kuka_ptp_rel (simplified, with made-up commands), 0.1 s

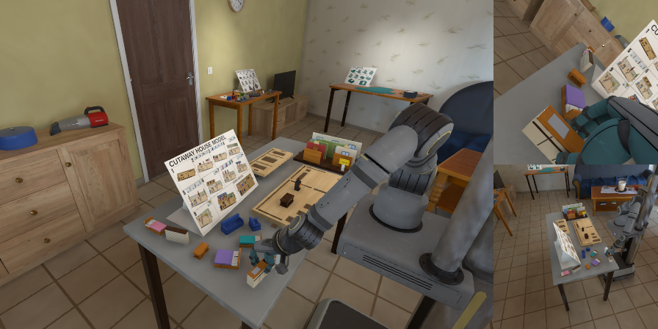R joints -88 41 -27 110 139 -28 -70, 329 350 57, 0 0 -100, 100 -9 0, 19, tips 13 24 104, 20 56 105, 5 55 105. Torso joints 576. Base. Camera 89 784 637, 51 -73 -46, -81 -58 2

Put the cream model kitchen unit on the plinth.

PTP_REL {A1 0.12, A2 -0.81, A3 0.10, A4 0.14, A5 0.03, A6 -0.50, A7 -0.50}
GRIP(3.9)
